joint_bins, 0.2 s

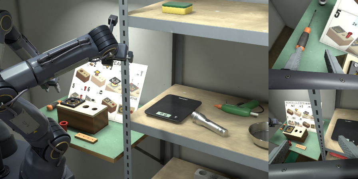R joints 5 -37 -10 105 23 70 128, 298 -282 480, 72 48 -50, 51 -86 -9, 110. L joints -32 29 -49 115 -51 8 -117, 515 327 138, 53 25 -81, 44 -90 0, 50. Torso joints 479. Base. Camera -610 -1095 876, 72 57 -39, 62 -79 -2

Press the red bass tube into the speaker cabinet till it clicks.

128 128 128 128 128 128 128 255 107 182 67 142 150 42 126 117 128 128 128 128
